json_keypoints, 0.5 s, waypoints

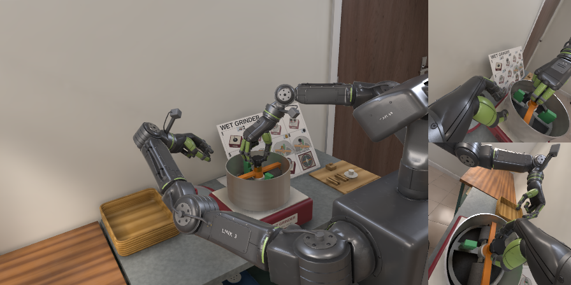R 534 -4 236, -2 -1 -100, 28 96 -1, 32, tips 14 23 124, 24 70 125, 6 71 125, -10 42 56, -22 42 50. L 616 136 262, -41 -62 -67, -84 55 0, 27, tips 15 -26 124, 24 -67 126, 6 -67 125, -10 -40 66, -21 -39 60. Base. Camera -290 590 748, 81 -43 -40, -50 -86 -8
{"right": {"points": [536.3, -3.5, 356.4, 527.2, -29.2, 236.7, 541.6, 20.8, 236.2], "thumb": [14.4, 23.0, 124.0], "index": [24.1, 69.7, 125.0], "middle": [6.2, 70.5, 124.9], "ring": [-10.0, 42.4, 56.0], "little": [-21.8, 41.9, 50.5]}, "left": {"points": [665.0, 210.6, 342.6, 596.2, 148.9, 262.5, 635.4, 123.3, 262.3], "thumb": [15.2, -25.7, 124.0], "index": [24.2, -67.5, 125.7], "middle": [6.1, -67.3, 125.2], "ring": [-9.7, -40.2, 66.1], "little": [-21.5, -38.8, 59.9]}, "base": [0.0, 0.0, 0.000]}

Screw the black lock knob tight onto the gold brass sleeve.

{"right": {"points": [536.2, -4.7, 356.2, 521.4, -19.2, 236.6, 547.6, 7.3, 235.9], "thumb": [17.4, 44.0, 119.0], "index": [21.5, 58.6, 122.0], "middle": [6.3, 60.1, 121.0], "ring": [-10.0, 43.1, 55.2], "little": [-21.4, 41.9, 50.4]}, "left": {"points": [665.1, 211.3, 342.5, 596.4, 149.7, 262.3, 635.6, 124.1, 262.1], "thumb": [15.1, -25.6, 124.0], "index": [23.5, -68.1, 125.6], "middle": [6.1, -67.1, 125.2], "ring": [-9.8, -40.4, 65.3], "little": [-21.3, -38.7, 60.0]}, "base": [0.0, -0.1, 0.000]}
